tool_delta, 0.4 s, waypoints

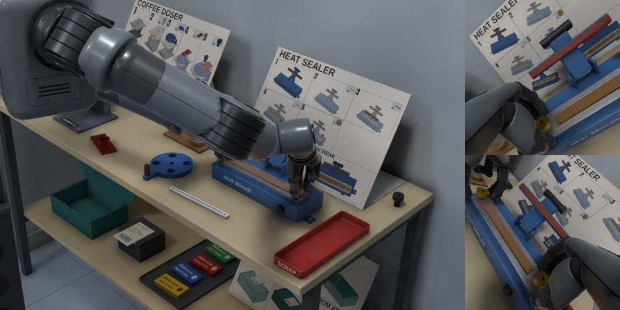R 176 928 1463, 0 100 -1, 37 1 93, 36, tips 17 20 123, 26 73 125, 6 73 125, -13 40 66. L 8 927 1623, 1 100 1, -65 1 -76, 36, tips 17 -20 124, 26 -73 125, 6 -73 125, -13 -40 66. Base. Camera 1001, 1 50 87, 100 -2 0

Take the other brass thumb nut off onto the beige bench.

R498501500500500586499t500501500i500500500m500500500r500500500 L500499501499501585501t500500500i500501500m500500500r500500499 B500500500
